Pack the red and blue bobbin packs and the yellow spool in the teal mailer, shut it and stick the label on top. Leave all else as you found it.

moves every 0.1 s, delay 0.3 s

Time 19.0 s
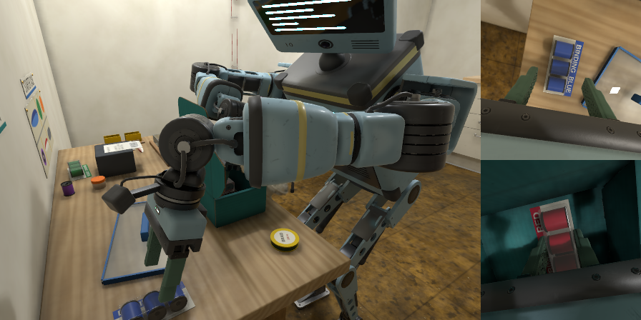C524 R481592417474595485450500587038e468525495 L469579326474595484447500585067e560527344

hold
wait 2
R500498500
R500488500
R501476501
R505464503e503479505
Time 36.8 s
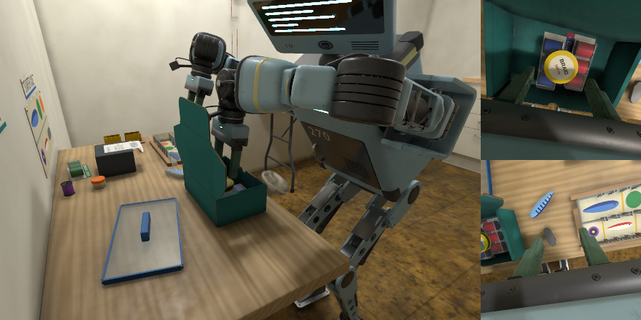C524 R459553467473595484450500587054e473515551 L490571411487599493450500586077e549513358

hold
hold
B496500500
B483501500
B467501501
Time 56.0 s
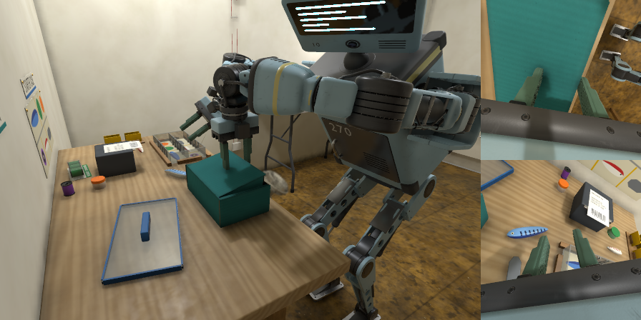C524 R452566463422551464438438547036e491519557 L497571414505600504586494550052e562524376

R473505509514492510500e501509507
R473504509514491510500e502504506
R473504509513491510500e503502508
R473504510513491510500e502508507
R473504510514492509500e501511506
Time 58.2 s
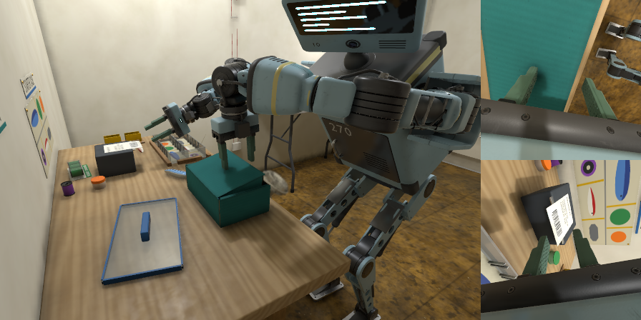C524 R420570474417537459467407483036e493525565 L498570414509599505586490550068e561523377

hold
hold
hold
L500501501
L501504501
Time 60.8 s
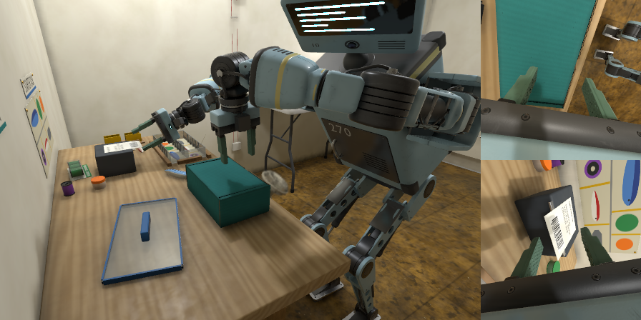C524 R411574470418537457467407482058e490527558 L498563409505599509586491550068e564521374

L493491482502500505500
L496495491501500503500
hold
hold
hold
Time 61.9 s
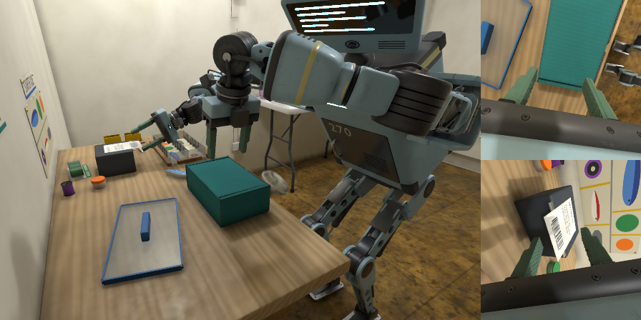C524 R411575469418537457467407482058e490528557 L492554393489598518586500550068e570520366

hold
R499500501500500500460 L500500500500500500460
R499500501500500500460 L500500500500500500460
R500500500500500500460 L500500500500500500460
R500500500500500500460 L500500500500500500460
R500500500500500500471 L500500500500500500461
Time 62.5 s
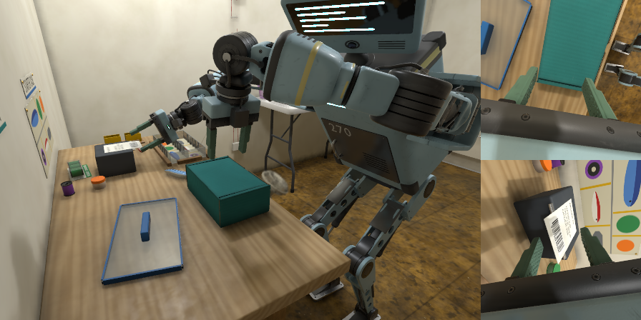C524 R410575469418537457467407482043e489528557 L492554393489598518586500550053e570520366

R500500500
hold
hold
R501496501
R503486502
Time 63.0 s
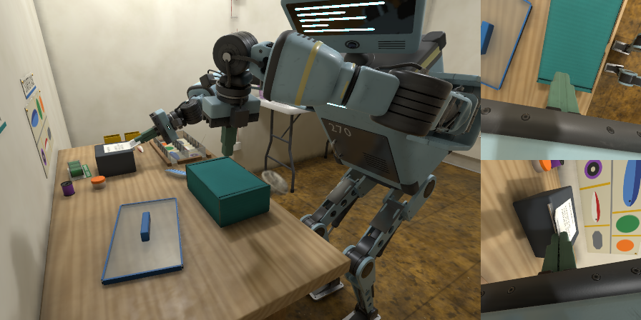C524 R410574469418537457467407483000e489528557 L492554393489598518586500550000e570520366

R507474503
R512464505
R518464501
R527473492e505493508
R535484480e500501501
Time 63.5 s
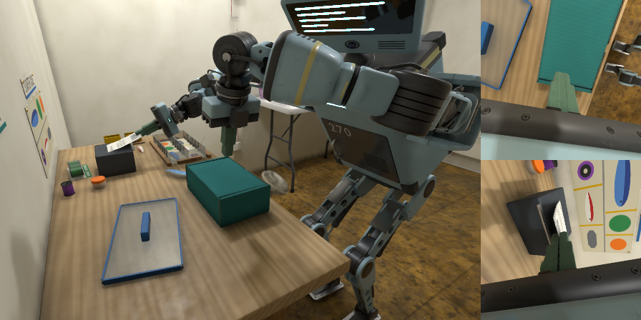C524 R413564471418537457467407483000e492523560 L492554393489598518586500550000e570520366

R541494472
R543500467500499500500
R544501465
R544502465500499500500
R544502466500499500500e492492468
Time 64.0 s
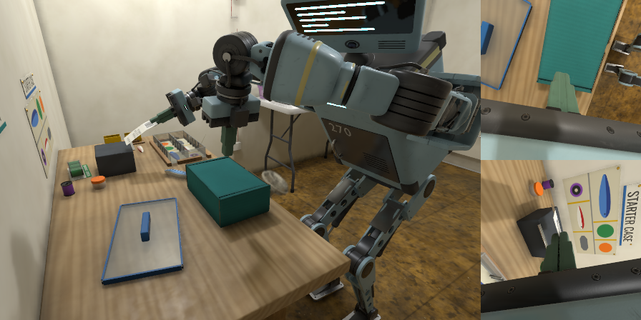C524 R432556460418537456467407482000e491521558 L492554393489598518586500550000e570520366

R544502466e493490463
R544501466500499500500
R544501465
R544501466e497495453
R545502466500499500500e500494451
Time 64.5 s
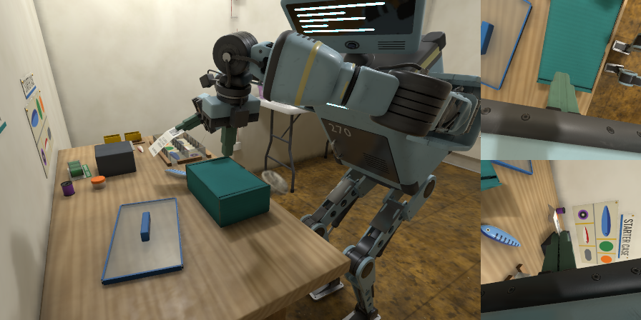C524 R457557442419537455468407482000e487518540 L492555393489598518586500550000e570521366

R545502466e503495450
R544502466500499500500e506498449
R544501466500499500500e511497447
R540505470e513494453 L496503505
R533511478e512500461 L490510513
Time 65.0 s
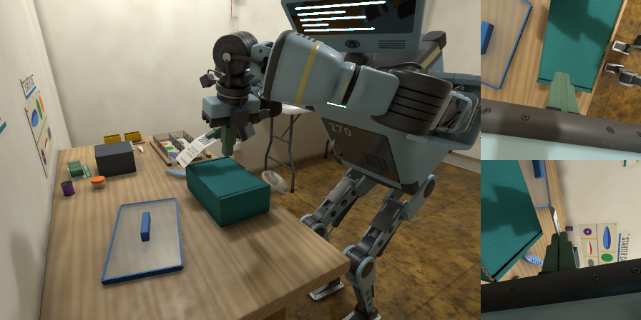C524 R481558425419537454468407481000e489516514 L492554393489598518586500550000e570520366

R523518488e507509473 L482519521
R513523497e502513485 L477523527
R507524502e499513493 L478522527
R506523504e499514494 L483517521
R504517503e499509496 L490510512
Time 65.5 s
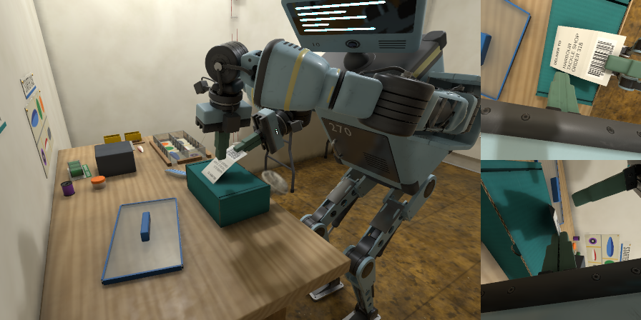C524 R497565415420537454468407481000e494518496 L485561401490598518586500550000e564523373

R502508501 L495504505
R501502500
L500500500
hold
L500501499
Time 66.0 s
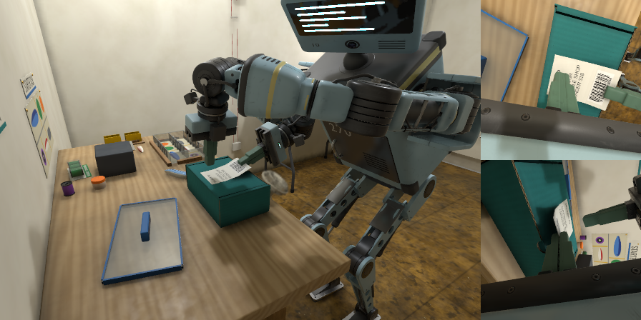C524 R498572417420537453468407481000e494522494 L480566407490598518586500551000e559526380

R498500499 L500509499
R496500498 L500516499
R496500498 L500517499
L500514499
L500511500
L500508500
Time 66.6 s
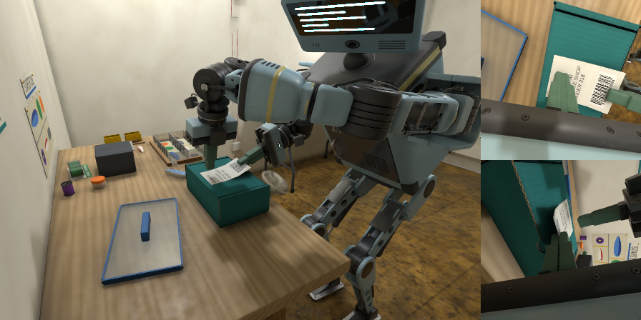C524 R498572416420537453468407481000e494522494 L480570406490598518586500551000e560528379

L500505500
hold
hold
R500500500500500500514
hold
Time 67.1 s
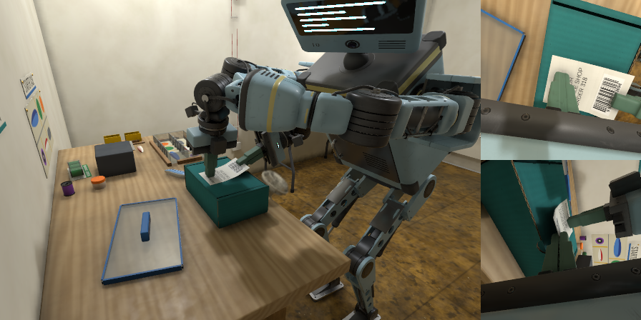C524 R497572416420537453468407481000e494522494 L480574406489598518586500551000e560530378

hold
hold
R504498502
R513494507
R514491516502499497500 L504500502e502495497
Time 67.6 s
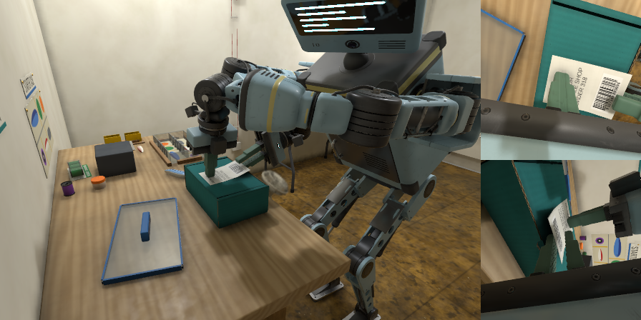C524 R498572416420537453468407481014e494522494 L480574406489598518586500551000e560530378

R504489526504500492500 L510491505
R493488533506501488500 L515488508
R486489536508500485500e489486552 L519495510501500500500
R483489536509500485500 L517506509
R484490535508500485500 L510513505
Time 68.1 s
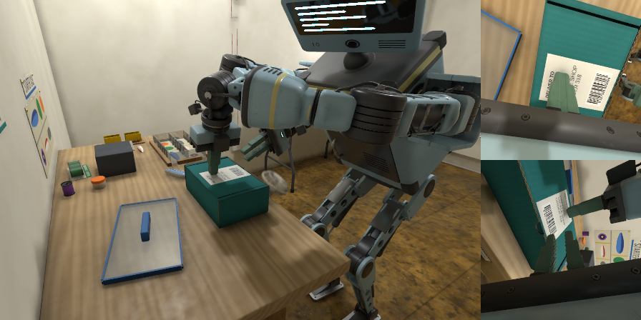C524 R500567426424548456459412476014e491518504 L484571408489598517586500551000e562528375

R487491530507500487500 L504512502
R490493523505500490500 L501507501
R494496513503500494500 L502500501
R497499505 L505492503
L510486505
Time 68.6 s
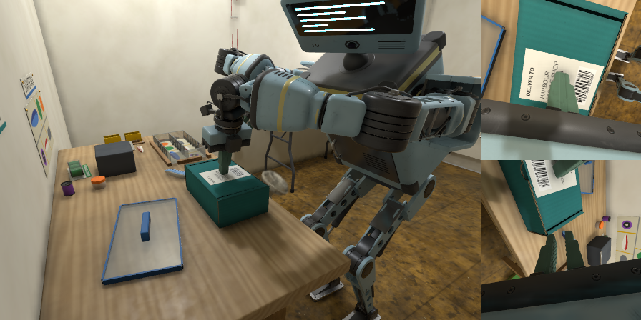C524 R493562443439570463439429465014e488514529 L488575411489598518586501551000e565530371

L516487508e506491493
L517497509e508494491
L512507506
R499500500 L507512503
L504515502
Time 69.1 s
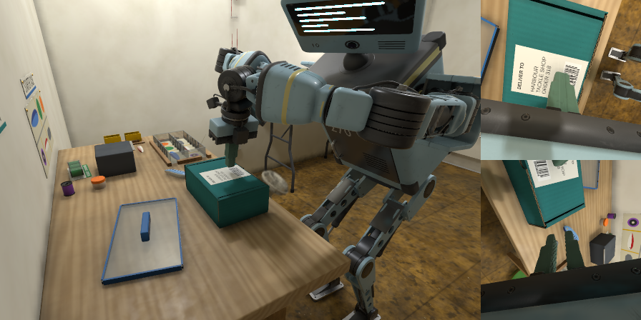C524 R492562444440572464438430464014e488514531 L493570414489598518586500551000e566527369

L502511501
L501505501
hold
hold
hold
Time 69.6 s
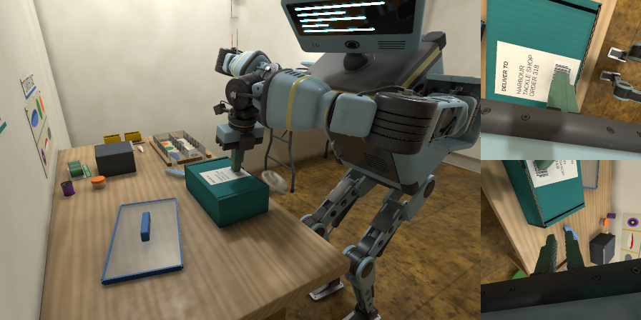C524 R492561444440572464438430464014e488514531 L496575415489598518586501551000e568529367

R497496505501500500540 L501492500
R494491511501500500540e503493514 L502479498
R491485516500500500540 L508469488
R490483519500500500531 L516470476
R489482521 L521475465
R488481522 L524480460
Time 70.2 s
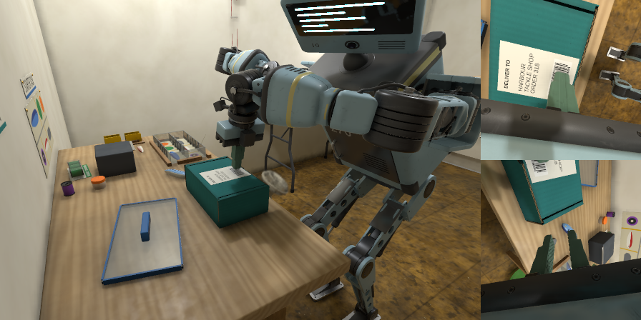C524 R490560447440572465438431463029e488513534 L497571415489598518586500551000e568527367

R489483521 L525482460
R490485518 L524483463e529492479
R492488513 L519486471e523492485
R494492509 L513491480e517494490
R497497505 L507496489e508499495
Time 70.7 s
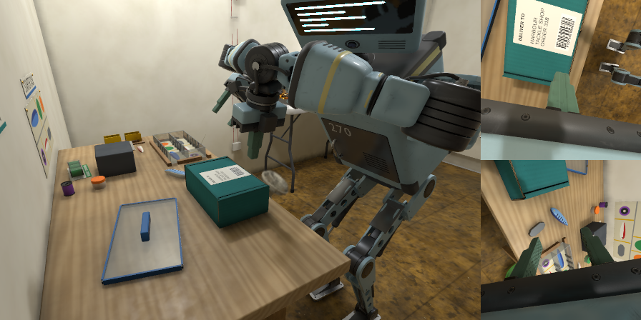C524 R484550458440572465438431463060e491512551 L510557396489598518586500551000e585522353

R499498502
hold
hold
hold
hold
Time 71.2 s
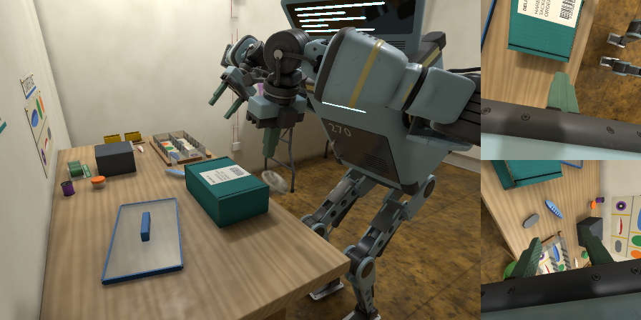C524 R482547462440572465438431463060e492512554 L515553388489598518586500550000e589521351

L500500500500500500540
L500500500500500500540
L500500500500500500540
L500500500500500500540
L500500500500500500531
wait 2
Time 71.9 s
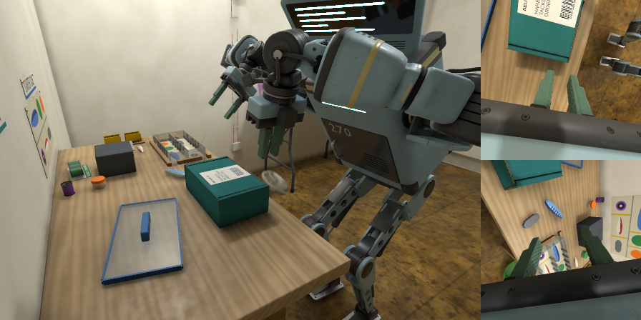C524 R482547462440572465438430463060e492512554 L515553388489598518586500550036e589521351

hold
hold
hold
hold
hold
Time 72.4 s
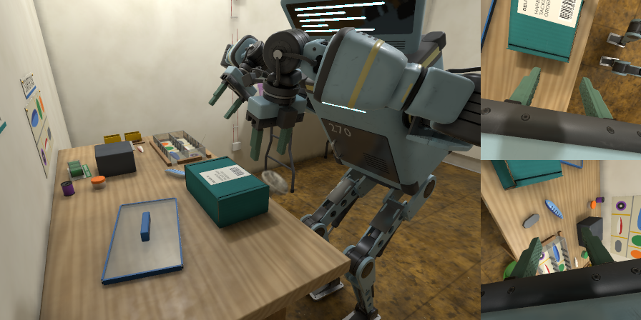C524 R482547462440572465438430463060e492512554 L515553388489598518586500550060e589521351

hold
hold
hold
hold
hold
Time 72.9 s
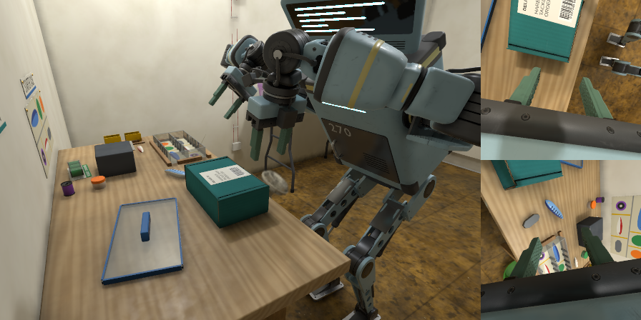C524 R482547462440572465438430463060e492512554 L515553388489598518586500550060e589521351

done
